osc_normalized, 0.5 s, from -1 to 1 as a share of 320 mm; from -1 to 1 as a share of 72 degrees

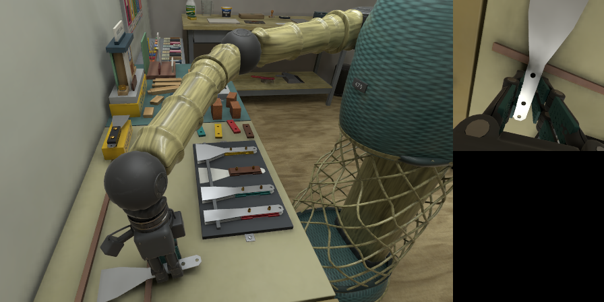R 806 335 30, -11 1 -99, 2 -100 -1, 23. Base. Camera 778 635 523, -21 -78 -59, -97 23 4

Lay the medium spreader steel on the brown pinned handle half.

[-0.144, -0.160, 0.085, -0.005, -0.012, -0.007, 0.76, 0.000, 0.000, 0.000]
